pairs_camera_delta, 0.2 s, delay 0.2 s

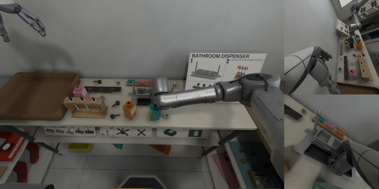R 68 53 767, -3 78 63, 10 -62 78, 0, tips 17 40 134, 25 54 134, 7 56 134, -11 47 60. L -454 -227 481, 0 63 77, -88 37 -30, 104, tips 9 10 133, 25 -112 135, 6 -113 135, -11 -113 131. Base. Head 1 51. Camera 650, 0 -63 -78

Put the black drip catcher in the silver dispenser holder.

R: position x=-2 y=-1 z=-3 rotation rx=-0.3 ry=+0.0 rz=+0.1 thumb thumb_x=-6 thumb_y=+17 thumb_z=-6 index index_x=-1 index_y=-5 index_z=-2 middle middle_x=+0 middle_y=-3 middle_z=-1 ring ring_x=+0 ring_y=-1 ring_z=+0 | L: position x=+0 y=+0 z=+1 | base forward=+0 left=+0 turn_left=+0.0
